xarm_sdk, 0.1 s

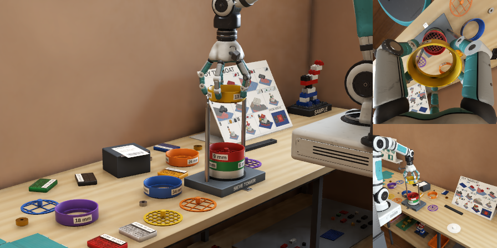R 475 84 291, 0 -1 -100, 100 -1 0, 106, tips 0 -62 147, 58 -19 147, 35 49 146, -36 49 147, -59 -19 147. Base. Camera -639 1494 646, 65 -72 -25, -74 -67 0
arm.set_servo_cartesian([474.8, 84.2, 291.1, 180.0, 0.5, 89.5])
arm.set_gripper_position(571)
arm.move_thumb(0.0, -62.5, 146.7)
arm.move_index(58.1, -19.2, 146.6)
arm.move_middle(34.9, 48.9, 146.4)
arm.move_ring(-36.0, 48.8, 146.7)
arm.move_little(-59.0, -19.3, 146.5)
base.move(0.0, 0.0, 0.0)

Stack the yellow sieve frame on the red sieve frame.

arm.set_servo_cartesian([475.0, 83.2, 239.2, 179.8, 0.2, 89.5])
arm.set_gripper_position(491)
arm.move_thumb(0.0, -52.0, 145.9)
arm.move_index(42.1, -14.8, 145.5)
arm.move_middle(26.9, 35.8, 145.4)
arm.move_ring(-28.0, 35.8, 145.7)
arm.move_little(-42.8, -14.2, 144.7)
